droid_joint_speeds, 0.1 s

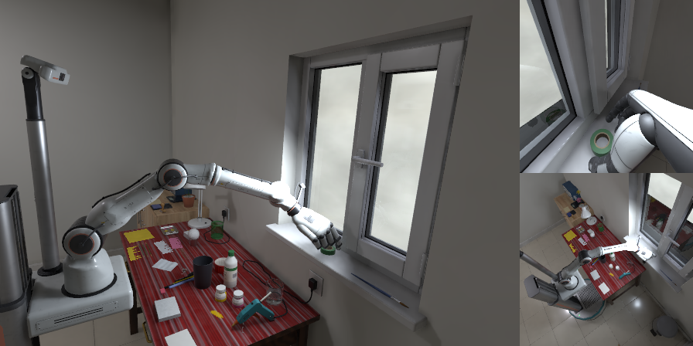R joints 15 47 61 -50 38 93, 914 -281 309, 57 10 -82, 18 -98 0, 56, tips 22 13 177, 21 120 178, 9 62 105, -14 57 94, -31 56 85. Torso joints 545. Camera 68 -1092 831, 51 83 -21, 85 -52 5

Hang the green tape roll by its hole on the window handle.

[0.00, 0.05, -0.04, -0.01, -0.01, 0.01, 0.59, 0.000, 0.000, 0.000, 0.000, 0.000, 0.000, 0.000, 0.000, 0.000, 0.000, 0.000, 0.000, 0.000, 0.000, 0.000, 0.000]
